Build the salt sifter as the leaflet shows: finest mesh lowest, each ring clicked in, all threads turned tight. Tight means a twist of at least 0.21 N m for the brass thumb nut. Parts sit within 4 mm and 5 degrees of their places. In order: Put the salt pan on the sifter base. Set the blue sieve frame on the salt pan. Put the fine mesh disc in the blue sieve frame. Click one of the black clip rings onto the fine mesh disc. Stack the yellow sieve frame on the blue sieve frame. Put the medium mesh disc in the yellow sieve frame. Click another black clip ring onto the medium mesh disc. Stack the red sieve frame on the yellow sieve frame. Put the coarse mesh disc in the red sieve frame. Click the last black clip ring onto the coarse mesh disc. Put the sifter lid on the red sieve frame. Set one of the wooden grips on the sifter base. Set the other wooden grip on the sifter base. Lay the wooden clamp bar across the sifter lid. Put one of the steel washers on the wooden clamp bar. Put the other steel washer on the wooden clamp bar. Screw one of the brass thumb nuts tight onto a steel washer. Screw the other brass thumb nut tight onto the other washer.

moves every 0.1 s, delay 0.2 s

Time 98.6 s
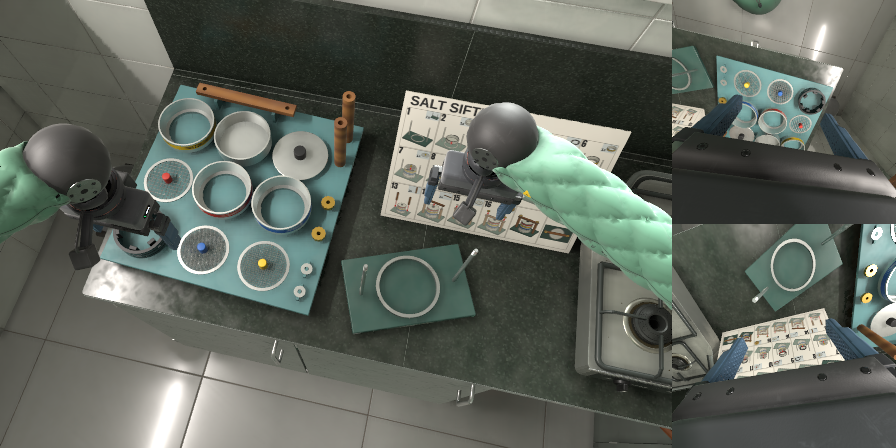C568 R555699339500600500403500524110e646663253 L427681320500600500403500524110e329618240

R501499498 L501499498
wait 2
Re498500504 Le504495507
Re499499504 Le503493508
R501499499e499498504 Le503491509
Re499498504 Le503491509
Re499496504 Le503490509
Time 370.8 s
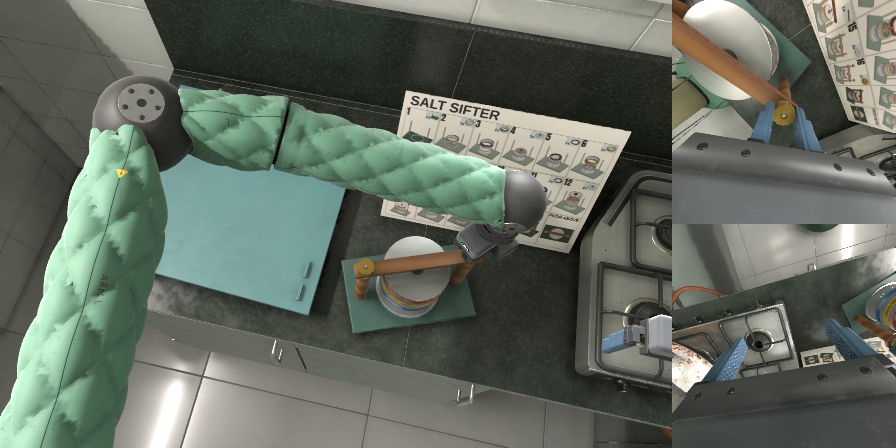C568 R618697277500600500403500524110e680638167 L564721326500600500593500536027e442634335

L499499498500555500500
L498499498500555500500e506505499
Re500503506 L498499498500553500500
L498499498500554500500
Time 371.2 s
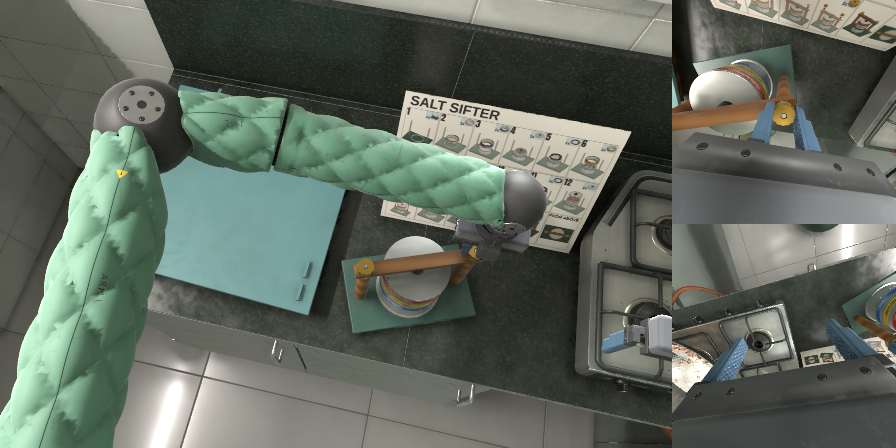C568 R618697277500600500403500524110e680638167 L564721326500600500590500457027e441634335

L498499498500553500500
L498499498500548500500e505510500
L498499498500538500512
L498499498500522500500
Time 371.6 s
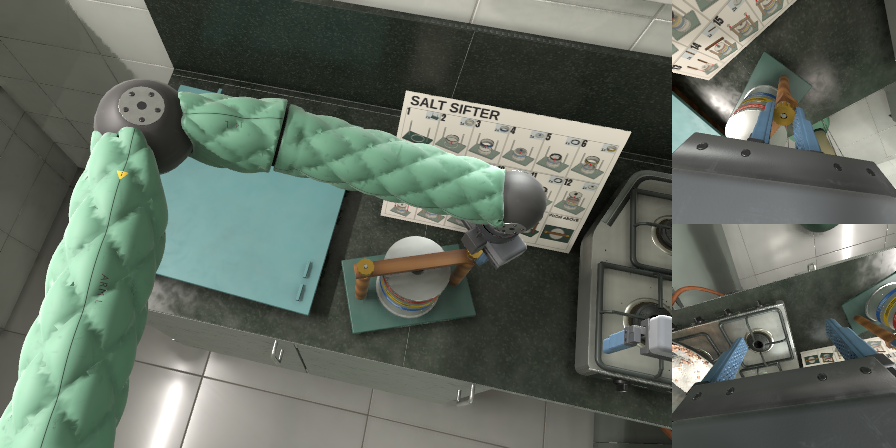C568 R618698277500600500403500524110e680638167 L564721326500600500532500405027e441636335

L498499498500508500500
hold
L498499499500500500500
hold
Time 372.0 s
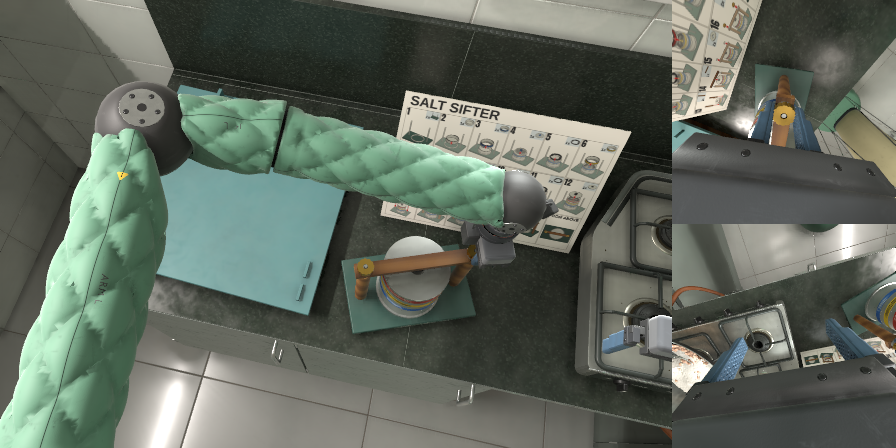C568 R618698277500600500403500524110e680638167 L564721326500600500504500400027e441636335

L499498500500497500500
L499498499500484500500e508499499
L499499499500469500500
L499498499500456500500
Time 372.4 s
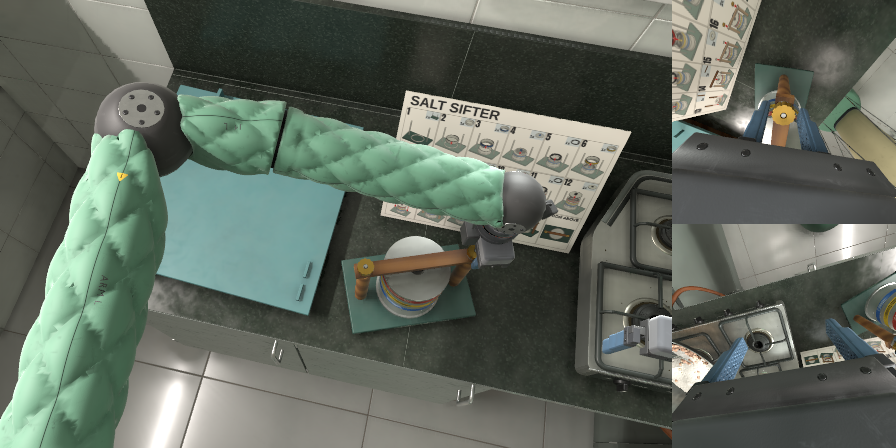C568 R618697277500600500403500524110e680638168 L564721326500600500509500400039e441635335

L498498499500449500500e505504500
Re500500506 L498499499500447500500
L498499499501445500500e508499499
L498500499500445500500
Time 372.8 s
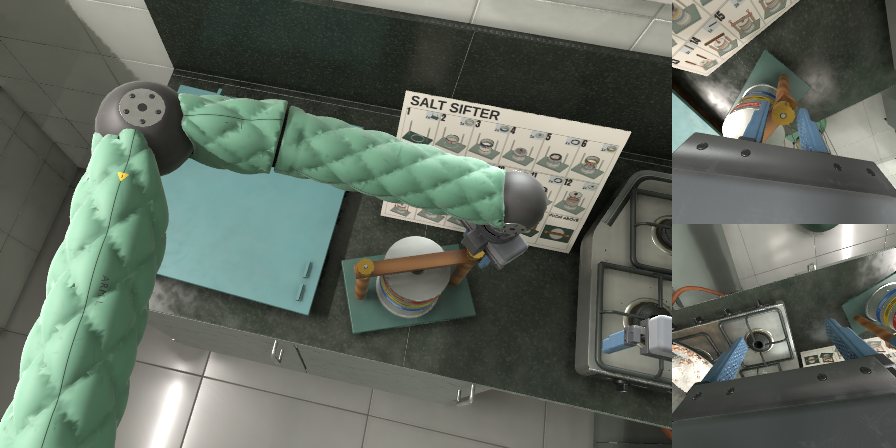C568 R618697277500600500403500524110e680637168 L564721326500600500568500427039e441635335

L500496500500446500500e508499499
L499499499500447500500e508500499
Re500497505 L499498499500447500500
L498498499500446500500
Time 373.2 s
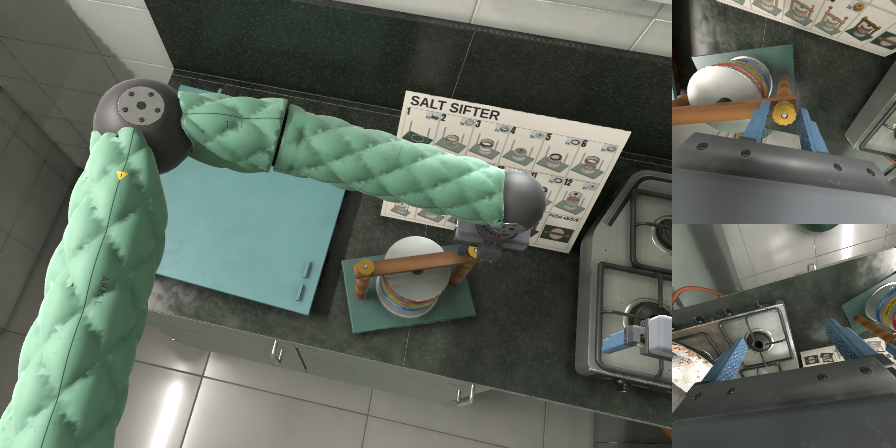C568 R618698277500600500403500524110e680639167 L564721326500600500600500501039e442633335

L498498499500446500500
L498499499500446500500e505505500
L499498499500447500500
L499499499500446500500e508500499
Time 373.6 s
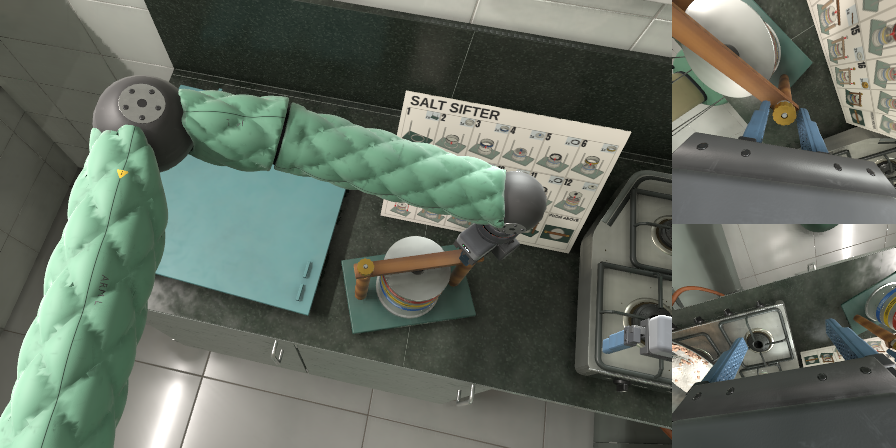C568 R618698277500600500403500524110e680638168 L564721326500600500568500573039e442633335

L499500499500446500500
L499497499500446500500e507499499
L499498499500446500500
L498499499500446500500e508500499
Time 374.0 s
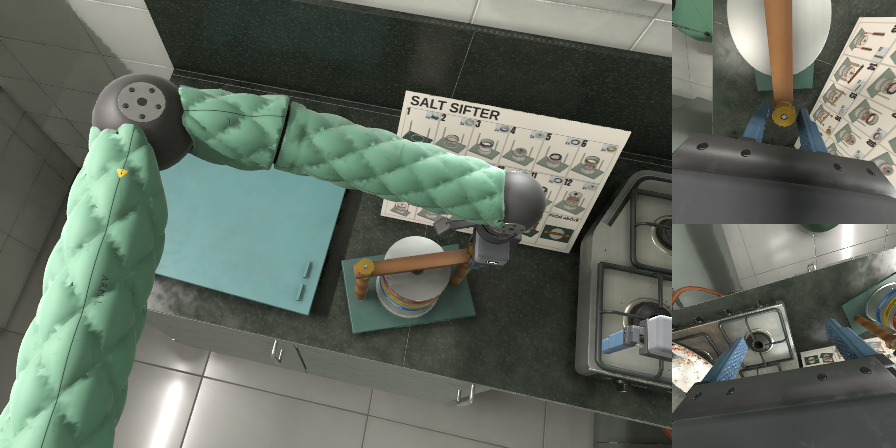C568 R618698277500600500403500524110e680638167 L564721326500600500494500600039e442631335

L498499499500446500500
L499498499500446500500
L499498499500445500500e508499499
L499498499500447500500
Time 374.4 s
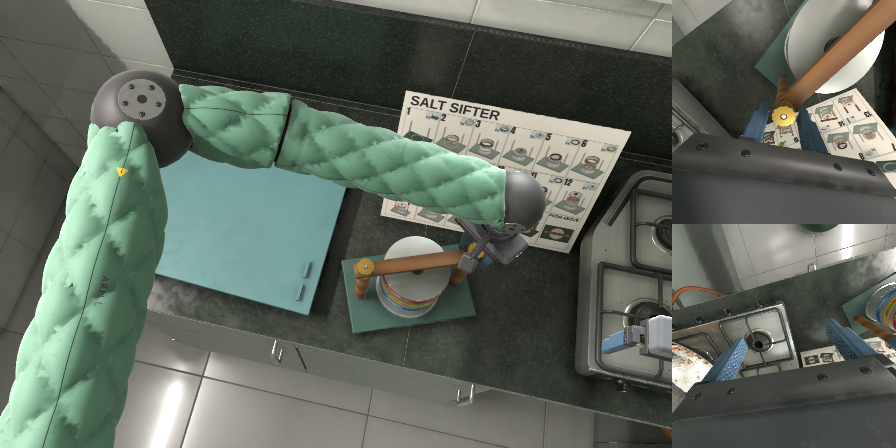C568 R618697277500600500403500524110e680638168 L564721326500600500423500564039e443630335

L499497499500447500500
L498499499500445500500e507499499
L498499499501446500500
L499498499501446499500
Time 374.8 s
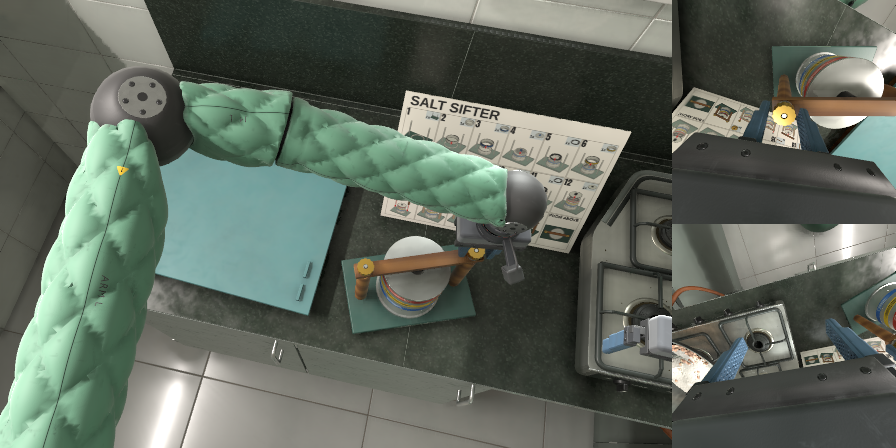C568 R618698277500600500403500524110e680638168 L564721326500600499401500488039e443627334

L499498499500447499500e508499499
L499498500500453500500
L499498499500462500500
L498499499500477500500
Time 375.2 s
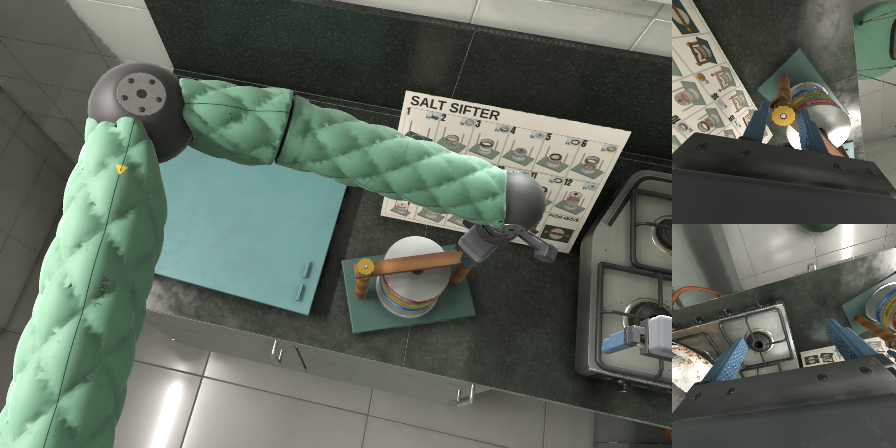C568 R618697277500600500403500524110e680638168 L564721326500600500439500421039e444624334

L498499499
hold
hold
L499498499500516500461
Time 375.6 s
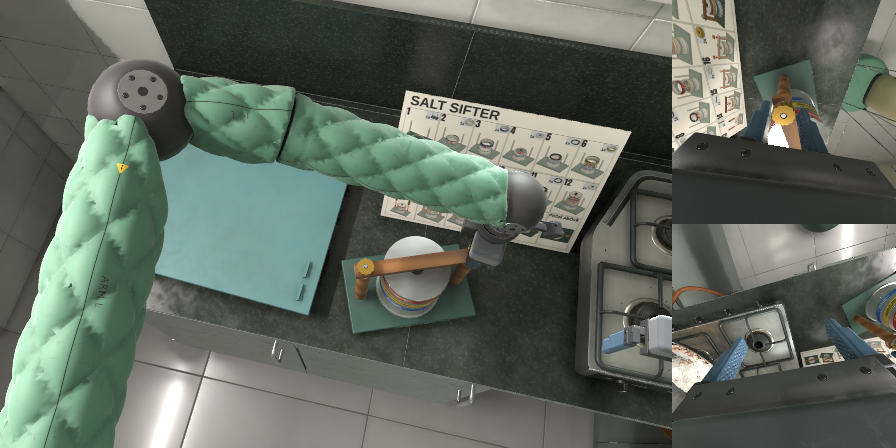C568 R618697277500600500403500524110e680638168 L564721326500600500464500407039e444624334

L499498499500533500500e503509501
L498499499500544500500e503509501
L498499499500551500500e503510501
L498499499500553500500e503511501
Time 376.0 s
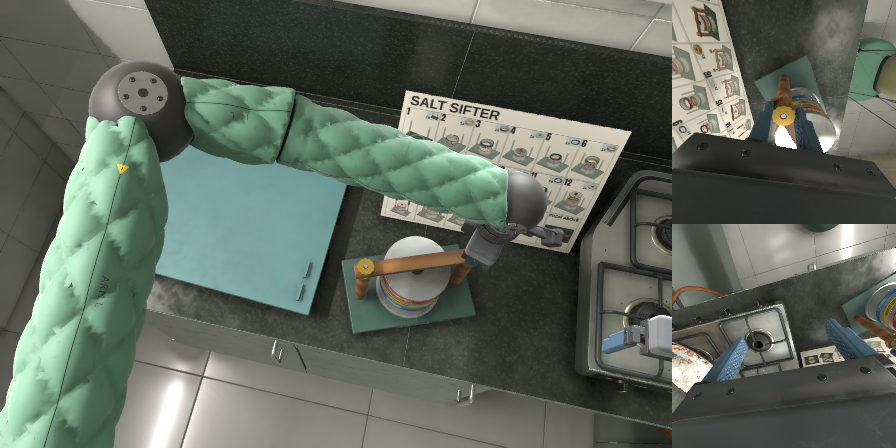C568 R618697277500600500403500524110e680638168 L564721326500600500435500424028e444625334

L498499499500555500500
L498499499500554500500e505509500
L499499499500555500500
L499499499500555500500e506509500
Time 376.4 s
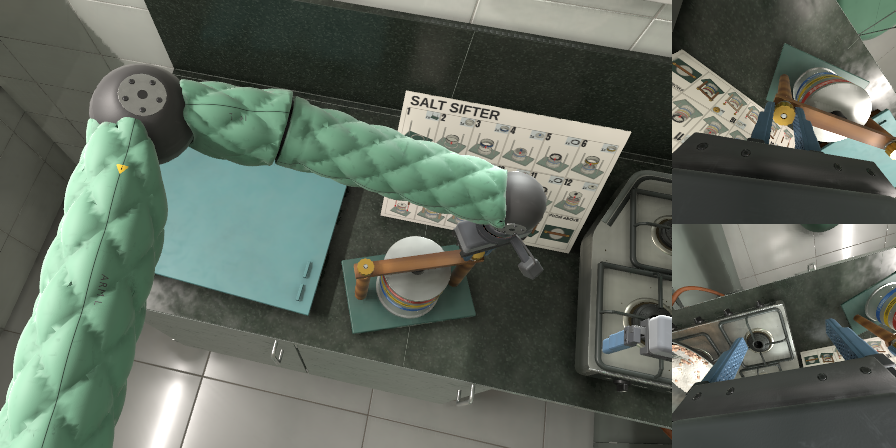C568 R618698277500600500403500524110e680638168 L564721326500600500400500492027e443628335

L499499499500555500500
L499499499500554500500e506509500
L499499499500554500500
L499499499500555500500e506509500
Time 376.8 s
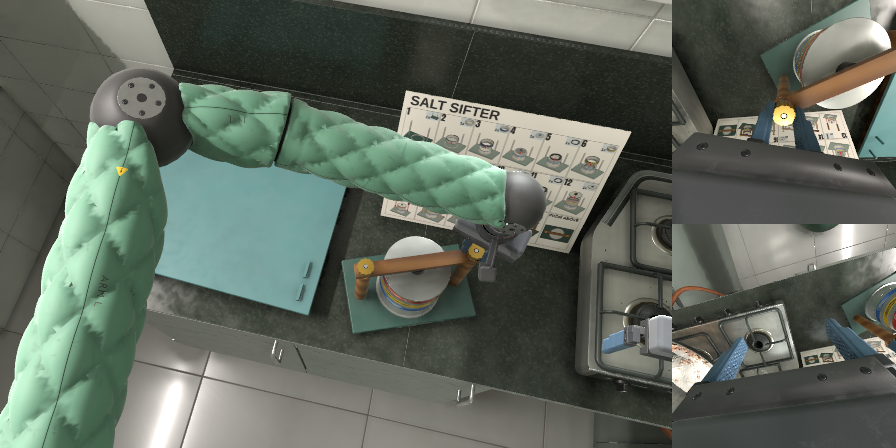C568 R618697277500600500403500524110e680638168 L564721326500600500426500567027e443630335

L499499499500554500500
L499499499500555500500e506508500
L499499499500555500500
L499499499500555500500e506507500
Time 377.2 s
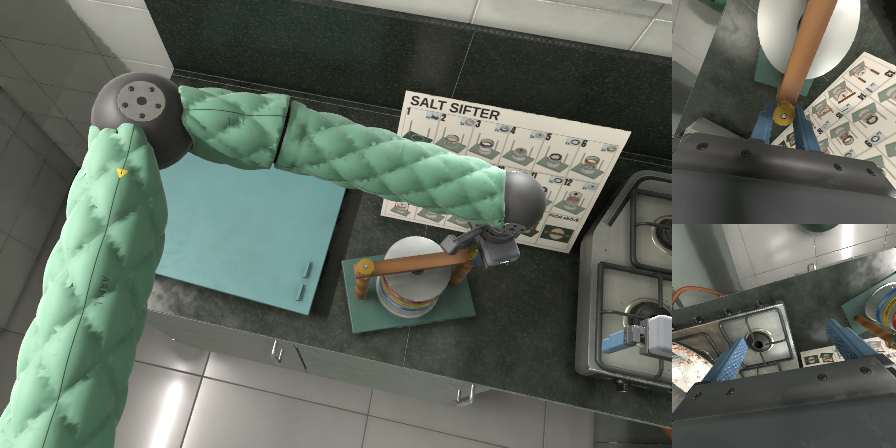C568 R618697277500600500403500524110e680639168 L564721326500600500498500600027e442632335

L499499499500553500500
L499499499500555500500
L499499499500555500500e506508500
L498499499500554500500
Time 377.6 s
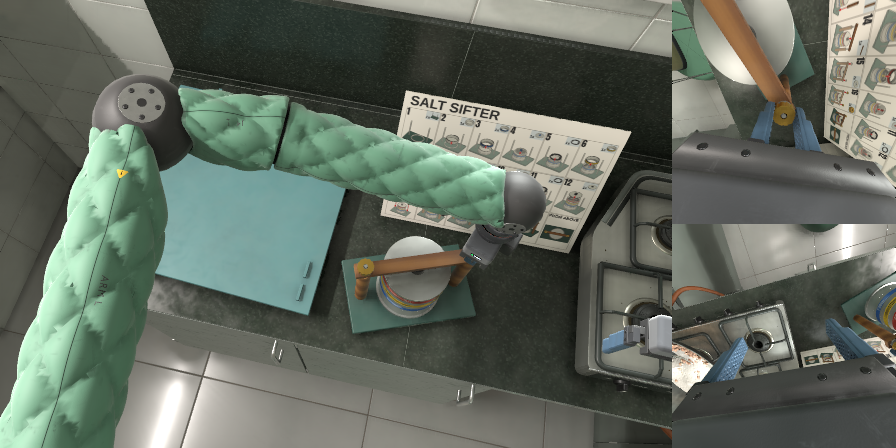C568 R618697277500600500403500524110e680638168 L564721326500600500572500570027e442634335

L498499499500554500500e505507500
L498499499500554500500
L499499498500555500500e505507500
Re500503506 L498499498500553500500
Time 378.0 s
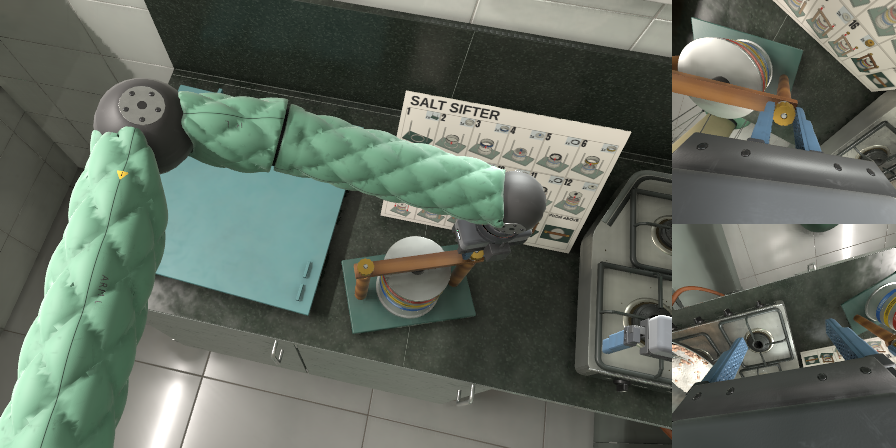C568 R618697277500600500403500524110e680638167 L564721326500600500600500495027e441635335

L498499498500553500500e507504499
Re500503505 L498499499500555500500
L498499499500554500500
L498499499500547500500
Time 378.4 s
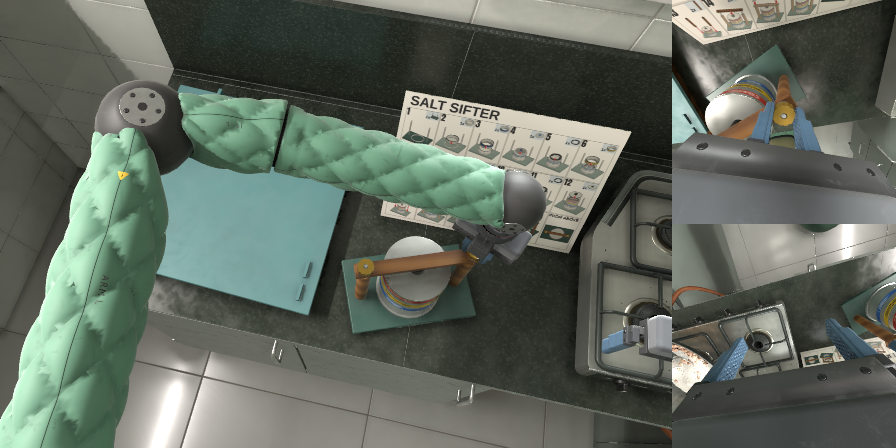C568 R618698277500600500403500524110e680639167 L564721326500600500565500424027e441635335

L498499499500538500512
L498499499500524500500
hold
hold
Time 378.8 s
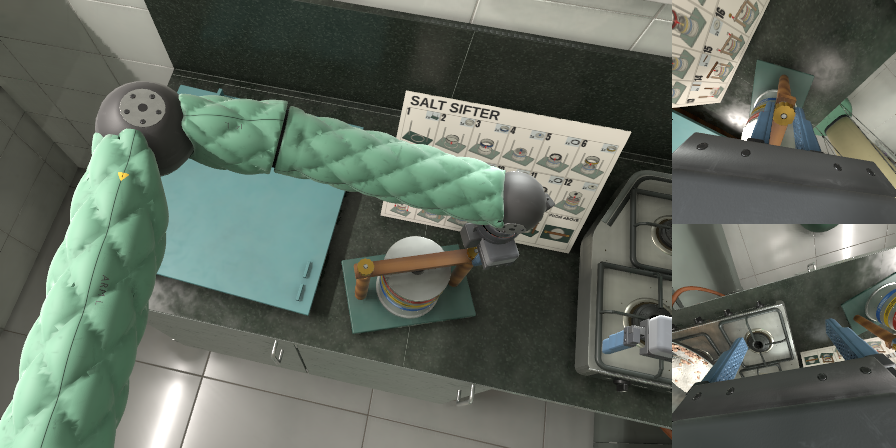C568 R618697277500600500403500524110e680638168 L564722326500600500507500400027e441636335

L499498499500497500500
L499498499500484500500e508499499
L499498499500469500500
L499497499501457500500
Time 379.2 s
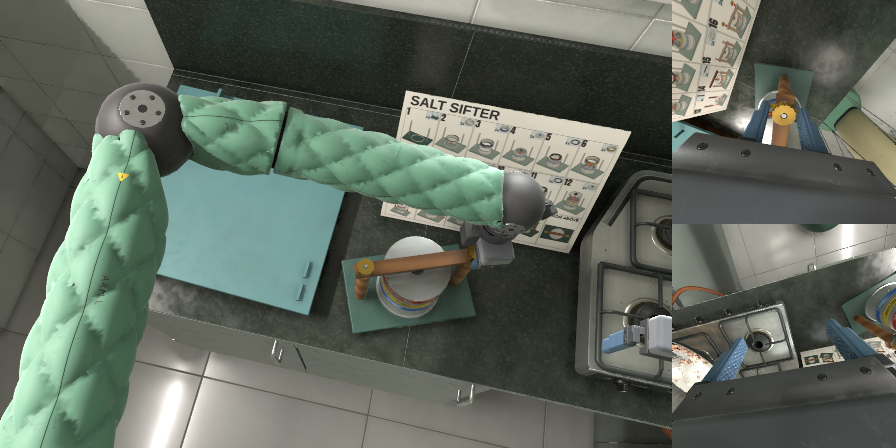C568 R618697277500600500403500524110e680639168 L564722326500600500508500400039e441636335

L498498499501449500500e505504500
L498499499500447500500e506502499
Re500500505 L499499499500446499500
L499500499500446500500
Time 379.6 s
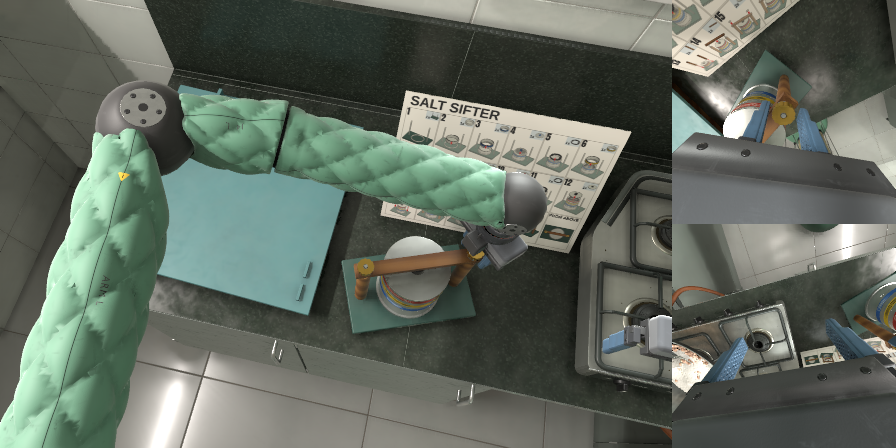C568 R618697277500600500403500524110e680638168 L564721326500600500568501427039e442635335

L499496500500445500500
L498500499500445500500e505506500
Re500502506 L499498499500445500500e508500499
L499498499500445500500
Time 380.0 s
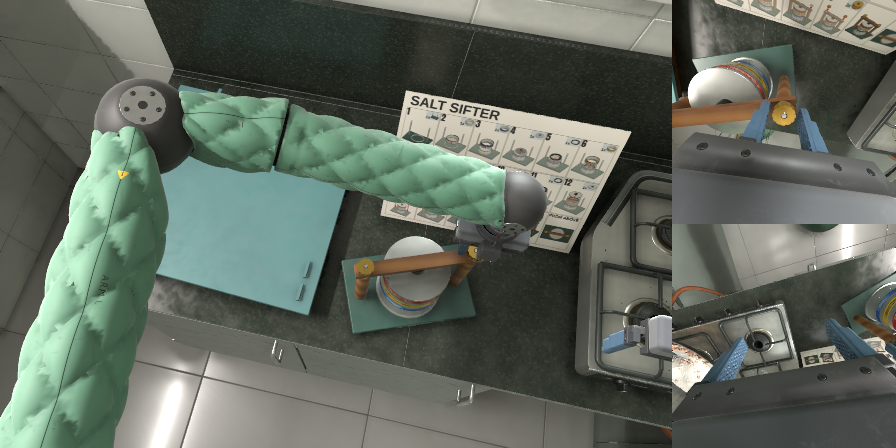C568 R618698277500600500403500524110e680638168 L564722326500600500600500499039e441635335

L498500498500446500500e507502499
L499497499500446500500
L499498499500446500500
L499498499500446500500e506503500
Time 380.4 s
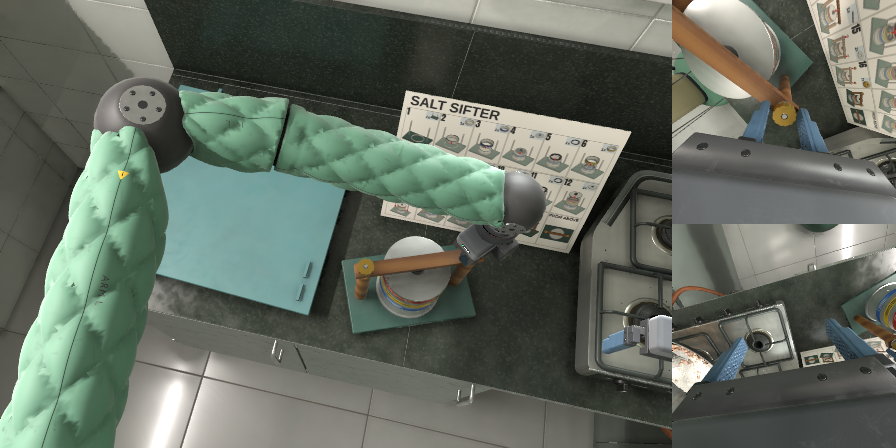C568 R618697277500600500403500524110e680639167 L564722326500600500569500573039e442633335

L498498499500445500500
L498498499500446500500e507499499
L498500499500446500500
L500498500500446500500e508500499
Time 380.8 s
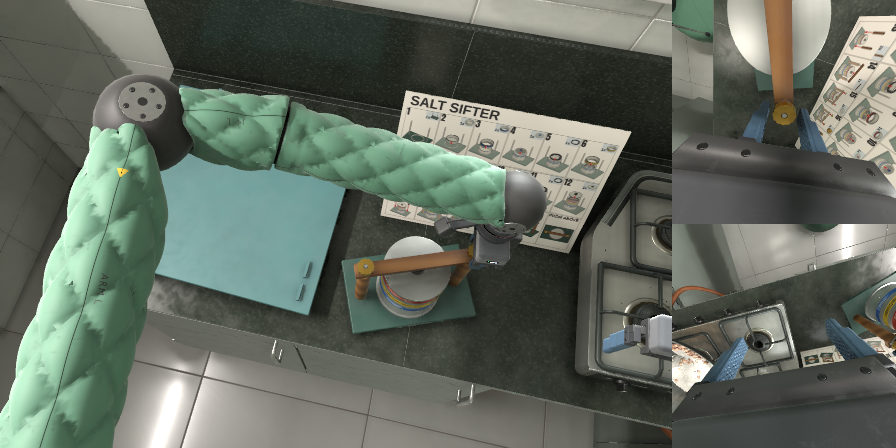C568 R618697277500600500403500524110e680638168 L564722326500600499494500600039e442632335

L499498499500447500500
L499499499500447500500e508499499
L498499499500445500500
L499498499500445500500
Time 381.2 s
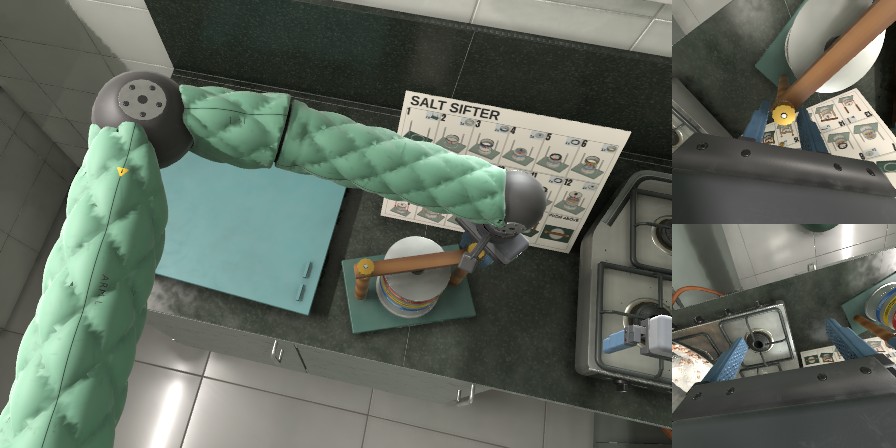C568 R618697277500600500403500524110e680638168 L564722326500600500424500565039e443630335

L499498499500446500500e508499499
L499498499500446500500
L499498499501446500500
L498499499500446500500e507499499
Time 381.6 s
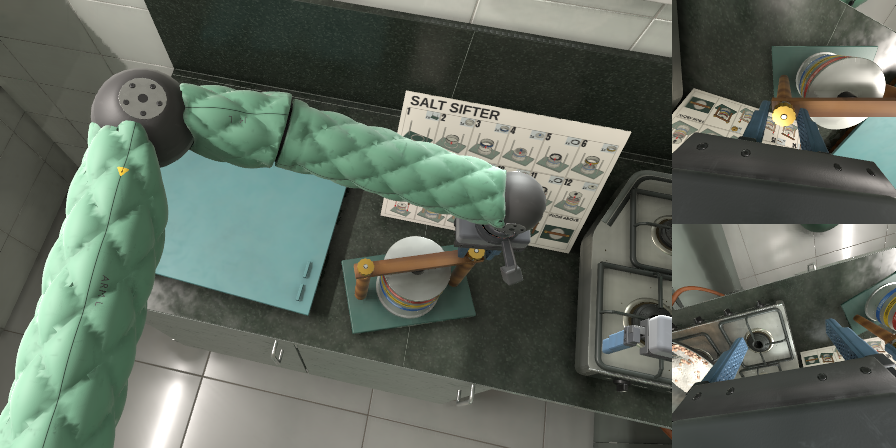C568 R618697277500600500403500524110e680638168 L564722326500600500401500488039e444627335

L498498499500446499500
L499498499500453499500
L498499499500461500500e508500499
L499498500500477500500
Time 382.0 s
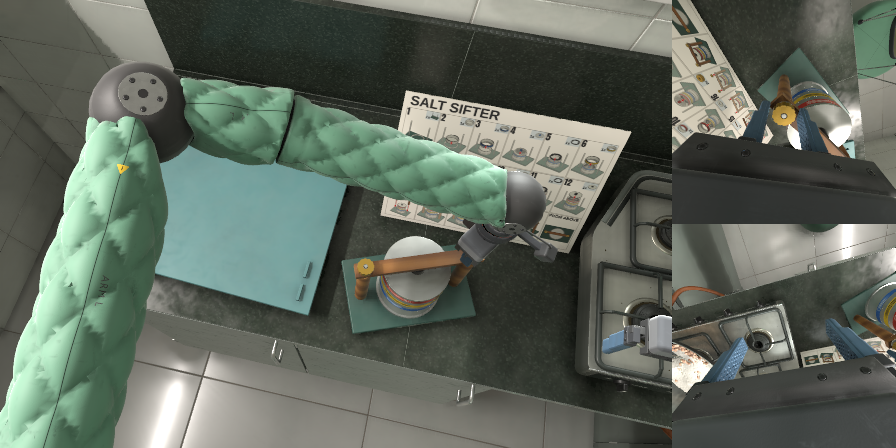C568 R618697277500600500403500524110e680639168 L564722326500600500438500421039e444626334

hold
L498499499500499500500
L498499499
L498499499500503500461
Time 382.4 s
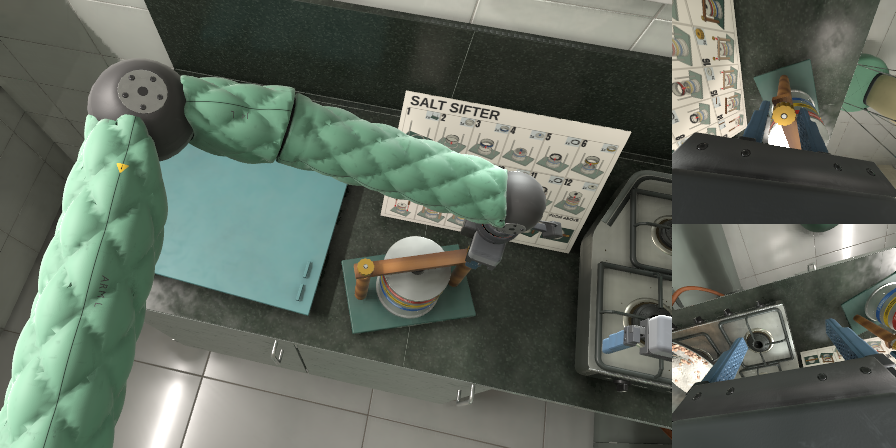C568 R618697277500600500403500524110e680639168 L564721326500600500463500407039e444624334

L499498499500516500500
L499498499500531500500
L499499499500543500500e503511501
L498499499500550500500
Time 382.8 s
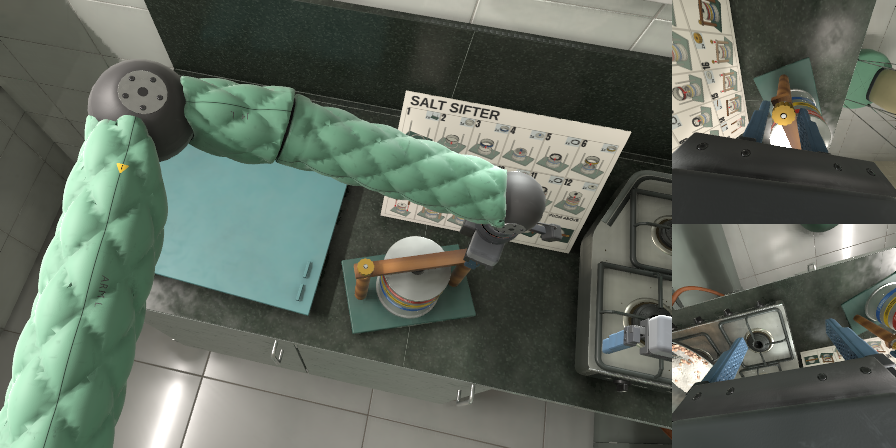C568 R618697277500600500403500524110e680638168 L564722326500600500448500415039e444626334

L499498499500554500500e505508500
L499498499500554500500
L499498499500555499500e503511501
L498498499500554499500
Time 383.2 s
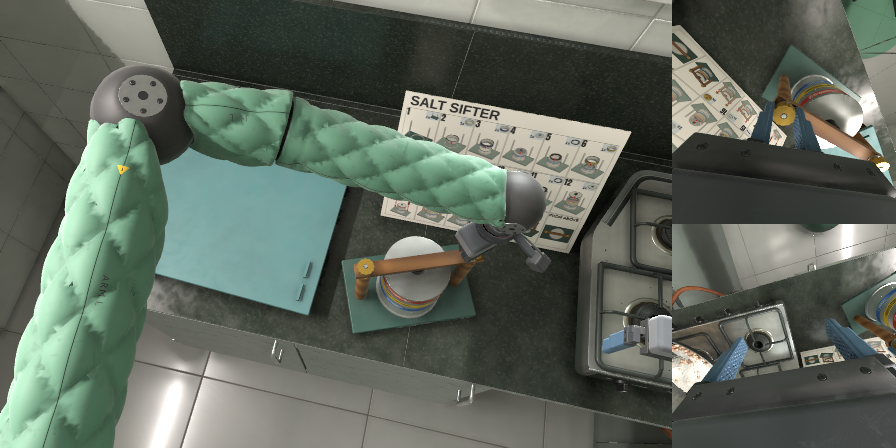C568 R618698277500600500403500524110e680639168 L564722326500600500404500473027e443628335

L498498499500554500500e506508500
L498498499500554500500
L499498499500555500500e506509500
L499498499500554500500
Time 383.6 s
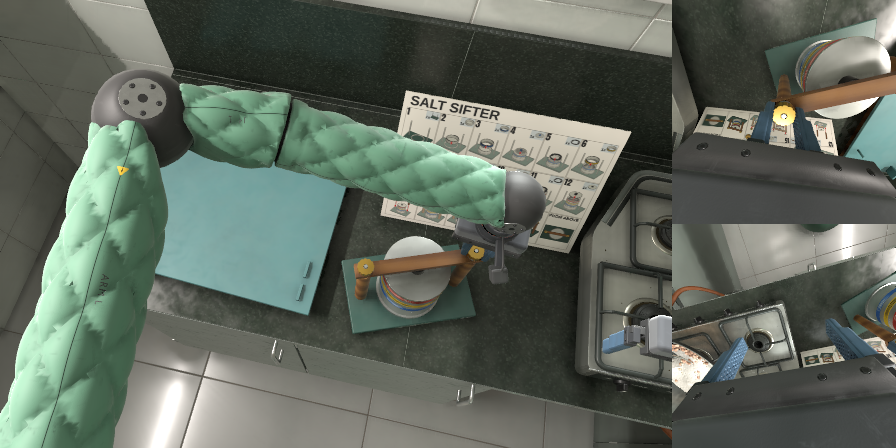C568 R618698277500600500403500524110e680639168 L564722326500600500414500552027e443630335

L498498499500553500500e506508500
L498498499500555500500
L498498499500554500500e505507500
L498498499500555500500
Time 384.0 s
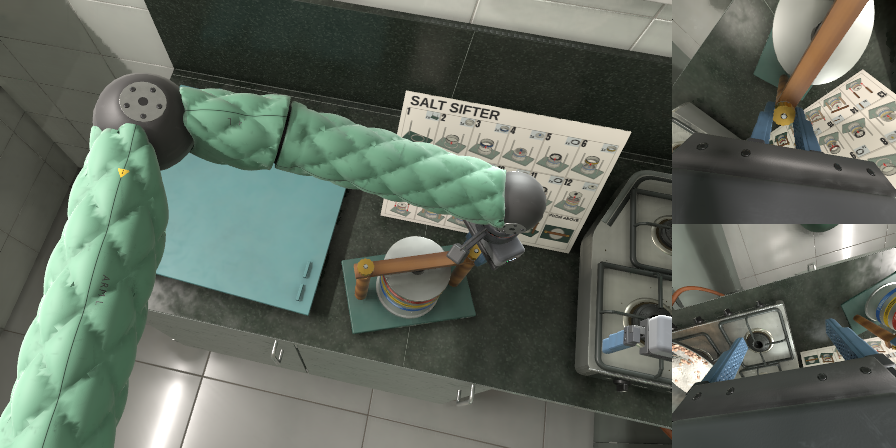C568 R618698277500600500403500524110e680639168 L564722326500600500478500598027e442632335

L498498499500554500500e505508500
L498498499500555500500e505507500
L498499499500554500500
L498499499500553500500e505507500
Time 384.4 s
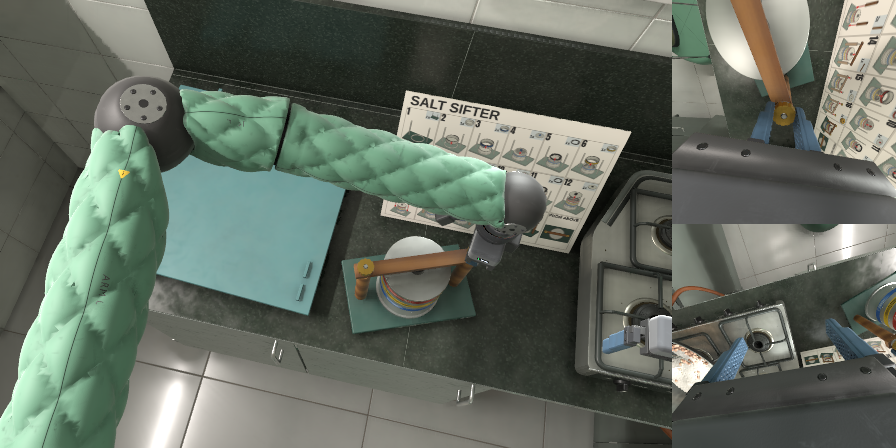C568 R618698277500600500403500524110e680638168 L564722326500600500557500582027e442633335

L498499499500554500500
L498499499500554500500e507504499
Re500504505 L498499499500555500500
L498499499500553500500
